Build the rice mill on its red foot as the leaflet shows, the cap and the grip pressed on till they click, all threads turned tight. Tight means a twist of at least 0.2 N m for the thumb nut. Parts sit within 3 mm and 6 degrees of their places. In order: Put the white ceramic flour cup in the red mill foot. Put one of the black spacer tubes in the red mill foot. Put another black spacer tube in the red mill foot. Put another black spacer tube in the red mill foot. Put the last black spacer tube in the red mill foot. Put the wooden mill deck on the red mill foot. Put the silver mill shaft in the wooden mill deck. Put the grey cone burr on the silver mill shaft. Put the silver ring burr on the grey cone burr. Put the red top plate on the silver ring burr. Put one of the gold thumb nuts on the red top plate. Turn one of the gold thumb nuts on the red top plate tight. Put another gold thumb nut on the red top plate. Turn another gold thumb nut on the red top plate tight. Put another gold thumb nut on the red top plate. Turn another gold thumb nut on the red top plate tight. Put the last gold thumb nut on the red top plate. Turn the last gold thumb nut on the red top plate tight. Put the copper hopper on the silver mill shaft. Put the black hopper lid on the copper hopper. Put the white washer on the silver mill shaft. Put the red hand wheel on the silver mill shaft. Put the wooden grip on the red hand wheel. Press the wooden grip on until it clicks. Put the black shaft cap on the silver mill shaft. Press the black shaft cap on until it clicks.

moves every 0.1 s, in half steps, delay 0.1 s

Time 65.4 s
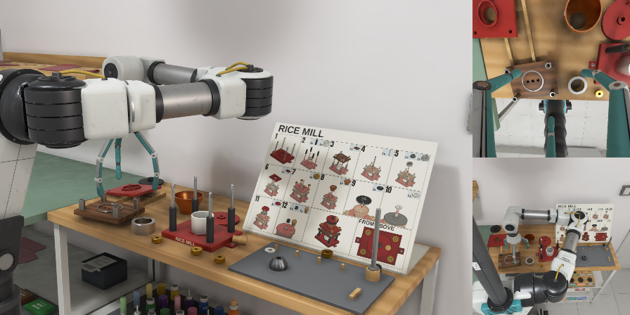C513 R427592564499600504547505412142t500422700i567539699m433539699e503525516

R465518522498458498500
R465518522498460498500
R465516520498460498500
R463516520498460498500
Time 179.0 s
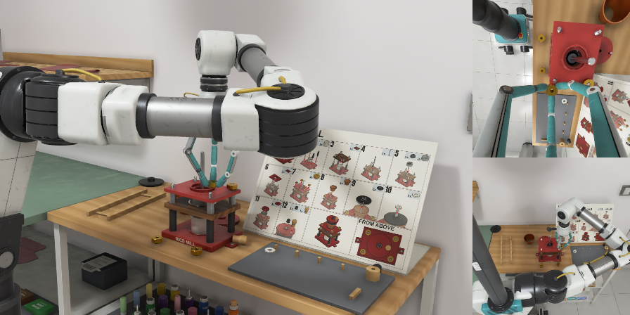C513 R487575521500600499580500560019t500485698i515508699m487508699e517525442

R491490516500390500500
R493506512500414500500
R494522508500446500500
R494526502500474500500
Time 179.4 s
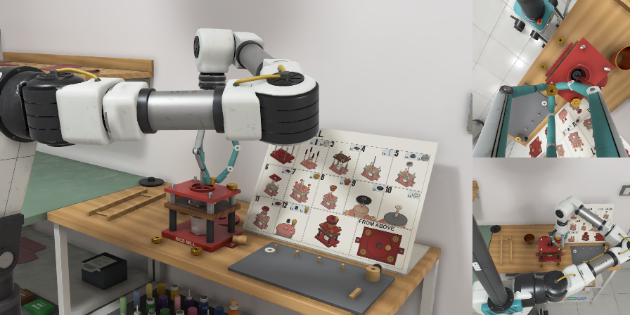C513 R486576524500600499540500592019t500485698i515508699m487508699e517524444

R496518500
Ri477488490
hold
hold
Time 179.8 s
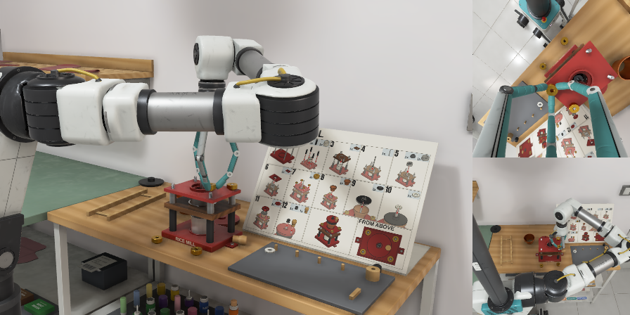C513 R486579524500600499536501593019t500485698i515508699m487508699e517524444

hold
R498502498502500500500
R498506498
R498510498
R498510498
